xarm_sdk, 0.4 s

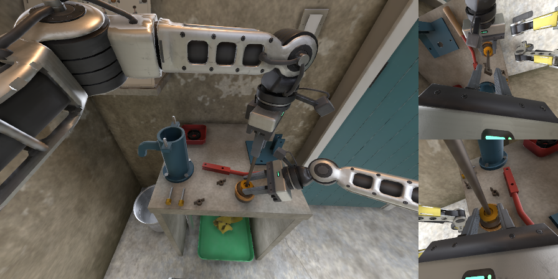R 396 -108 64, 15 80 -59, 98 -19 0, 39. L 396 -107 233, 0 0 -100, -85 53 0, 28. Base. Head 3 41. Camera 123 4 494, 75 4 -66, 5 -100 0
right.set_servo_cartesian([395.7, -107.7, 63.8, 180.0, -54.1, 79.3])
right.set_gripper_position(302)
left.set_servo_cartesian([395.7, -106.7, 233.4, 179.9, 0.2, -121.8])
left.set_gripper_position(216)
base.move(0.0, 0.0, 0.0)
head.move(2.8, 41.3)

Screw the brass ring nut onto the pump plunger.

right.set_servo_cartesian([397.2, -107.8, 62.9, 179.6, -54.0, 79.4])
right.set_gripper_position(224)
left.set_servo_cartesian([396.1, -106.0, 232.8, 179.9, 0.2, -169.2])
base.move(0.0, 0.1, 0.0)
head.move(2.8, 41.1)
